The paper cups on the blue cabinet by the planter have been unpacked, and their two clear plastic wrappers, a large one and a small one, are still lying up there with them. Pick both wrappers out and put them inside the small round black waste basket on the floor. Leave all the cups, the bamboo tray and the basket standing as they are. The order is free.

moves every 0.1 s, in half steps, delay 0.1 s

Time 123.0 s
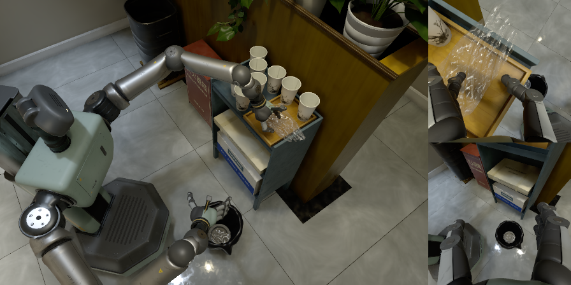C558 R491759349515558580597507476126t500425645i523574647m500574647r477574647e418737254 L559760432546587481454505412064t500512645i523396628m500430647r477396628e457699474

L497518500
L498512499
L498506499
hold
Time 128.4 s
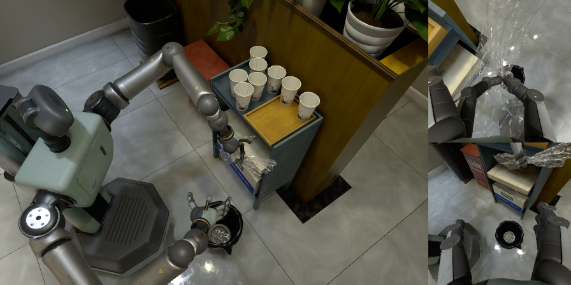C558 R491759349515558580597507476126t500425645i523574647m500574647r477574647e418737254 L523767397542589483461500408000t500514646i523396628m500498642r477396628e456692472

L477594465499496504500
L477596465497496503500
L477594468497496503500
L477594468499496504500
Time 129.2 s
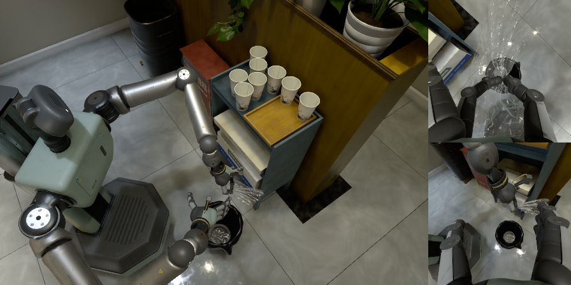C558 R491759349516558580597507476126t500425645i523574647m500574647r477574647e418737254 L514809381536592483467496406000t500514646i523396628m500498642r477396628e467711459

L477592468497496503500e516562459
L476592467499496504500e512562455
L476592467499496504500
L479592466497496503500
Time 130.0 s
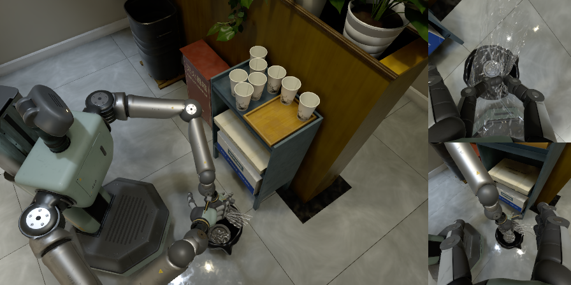C558 R491759349516558580597507476126t500425645i523574647m500574647r477574647e418737254 L505851367531593483473492404000t500514646i523396628m500498642r477396628e470738440

L491568489
L492560494
L497548497
L497538500
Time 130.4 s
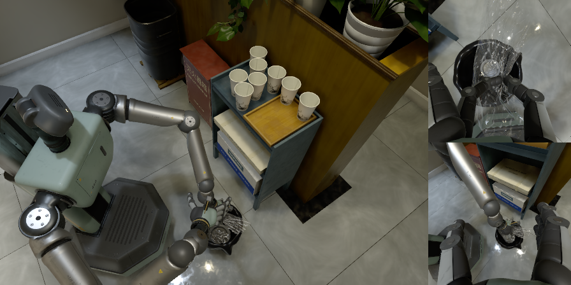C558 R491759349516558580597507476126t500425645i523574647m500574647r477574647e418737254 L504866365531594483474492404000t500514646i523396628m500498642r477396628e468749433

L499520502
hold
L500498500
hold
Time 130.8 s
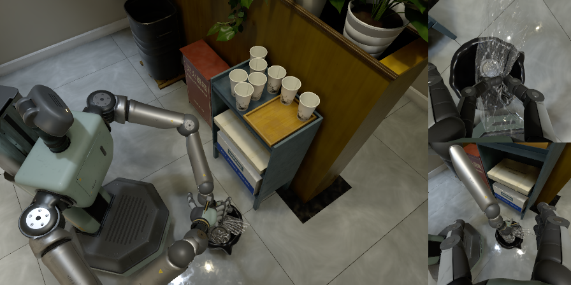C558 R491759349516558580597507476126t500425645i523574647m500574647r477574647e418737254 L503870365531593483473492404000t500514646i523396628m500498642r477396628e466753432

hold
hold
hold
L500498503
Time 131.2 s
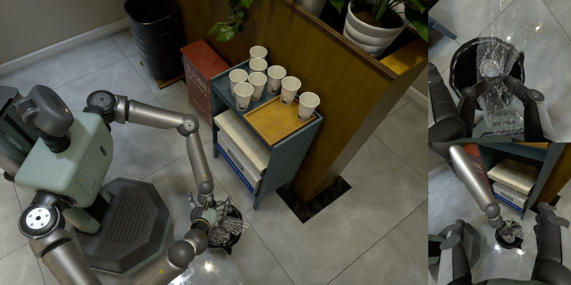C558 R491759349516558580597507476126t500425645i523574647m500574647r477574647e418737254 L503870365531593483474492404000t500514646i523396628m500498642r477396628e466753432

hold
hold
hold
R499504502e502506501 L500502500e501504496
R499516502e502518501 L500516500e501518496
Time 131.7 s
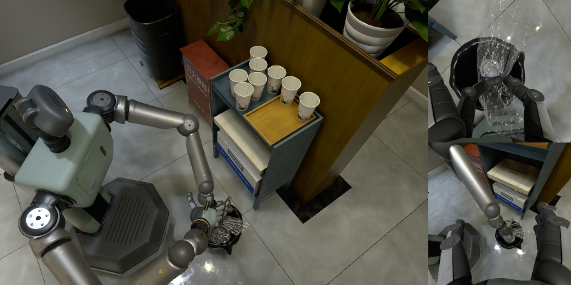C558 R491759349515558580597507476126t500425645i523574647m500574647r477574647e418737254 L504870365531593483474492404000t500514646i523396628m500498642r477396628e466753432

R499532502e502534501 L499532502e500536497
R499542502e502544501 L499542502e498546499
R499544502e502546501 L499544502e500548497
R497538500e502542501 L499538502e500542497
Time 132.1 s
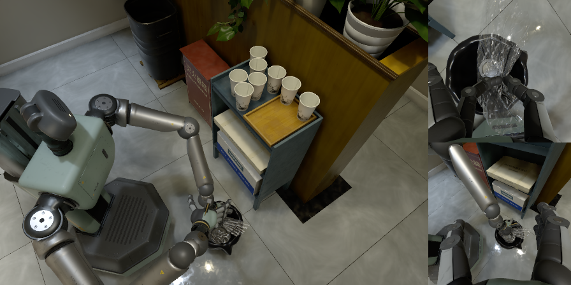C558 R491766349516558580597507476126t500425645i523574647m500574647r477574647e418744254 L504877365531593483474492404000t500514646i523396628m500498642r477396628e467759431

R497524500e502528501 L500522500e500528500
hold
hold
R499498502
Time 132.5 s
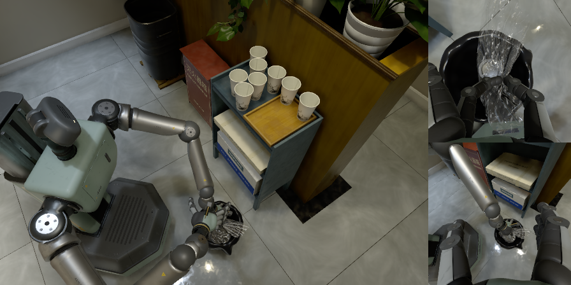C558 R491772349515558580597507476126t500425645i523574647m500574647r477574647e418750254 L504883365531593483474492404000t500514646i523396628m500498642r477396628e467765432

hold
hold
L497518500
L494540498
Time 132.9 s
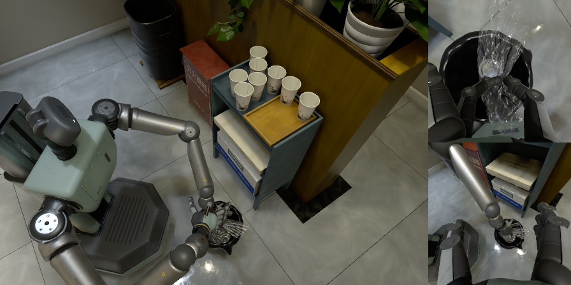C558 R491772349515558580597507476126t500425645i523574647m500574647r477574647e418750254 L504883365532593483474492404000t500514646i523396628m500498642r477396628e467765432

L491560498
L490568497
L488572498
L487570500
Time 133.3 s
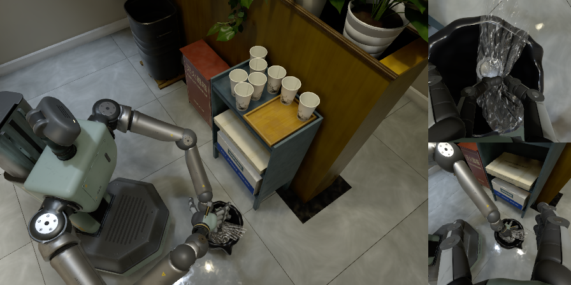C558 R491772349516558580597507476126t500425645i523574647m500574647r477574647e418750254 L502897364531594483474492404000t500514646i523396628m500498642r477396628e463773427

L487564502
L487556502
L487548502
L489540504e468542489
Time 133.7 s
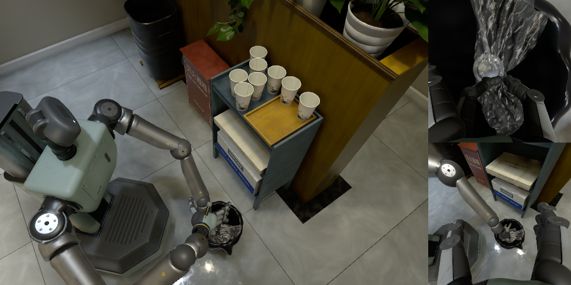C558 R491772349516558580597507476126t500425645i523574647m500574647r477574647e418750254 L500911365531594483473492404000t500514646i523396628m500498642r477396628e456784421

L493530505e471536491
L493524505
L497512500
hold
